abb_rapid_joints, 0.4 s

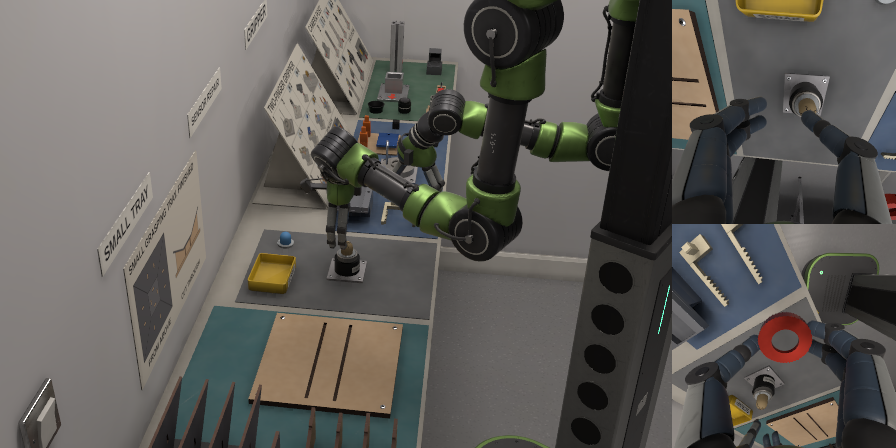R joints -29 -9 112 -15 -68 -155, 422 -55 119, -4 0 -100, -99 -10 4, 47, tips 0 -32 145, 12 32 146, -12 31 146. L joints 0 -4 106 31 -85 120, 462 172 114, -4 7 -100, 47 -88 -8, 38, tips 0 28 145, 12 -27 147, -12 -27 147. Torso joints 792. Base. Camera -560 1462 1170, 53 -66 -53, -78 -62 0
T_ROB_R: MoveAbsJ [-29.4,-8.8,111.6,-14.9,-68.3,-155.1], vmax, fine, tool0;
T_ROB_R: g_MoveTo 46.9;
T_ROB_R: Set_thumb [0.0,-32.3,144.8];
T_ROB_R: Set_index [11.5,32.4,146.4];
T_ROB_R: Set_middle [-11.5,31.1,146.4];
T_ROB_L: MoveAbsJ [-0.4,-3.7,106.1,30.8,-84.5,120.2], vmax, fine, tool0;
T_ROB_L: g_MoveTo 38.0;
T_ROB_L: Set_thumb [0.0,28.1,145.3];
T_ROB_L: Set_index [11.5,-27.0,147.1];
T_ROB_L: Set_middle [-11.5,-27.0,147.1];
Set_torso [792.3];
Set_base [0.0,0.0,0.0];

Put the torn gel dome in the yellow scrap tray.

T_ROB_R: MoveAbsJ [-27.9,-10.2,112.9,-15.7,-68.7,-154.6], vmax, fine, tool0;
T_ROB_R: g_MoveTo 31.9;
T_ROB_R: Set_thumb [0.0,-7.2,137.7];
T_ROB_R: Set_index [11.5,11.3,141.4];
T_ROB_R: Set_middle [-11.5,11.9,141.4];
T_ROB_L: MoveAbsJ [-5.3,-1.9,103.5,31.2,-83.2,120.8], vmax, fine, tool0;
T_ROB_L: g_MoveTo 38.1;
T_ROB_L: Set_thumb [0.0,28.4,145.0];
T_ROB_L: Set_index [11.5,-26.9,147.2];
T_ROB_L: Set_middle [-11.5,-26.9,147.2];
Set_base [0.2,0.0,0.0];
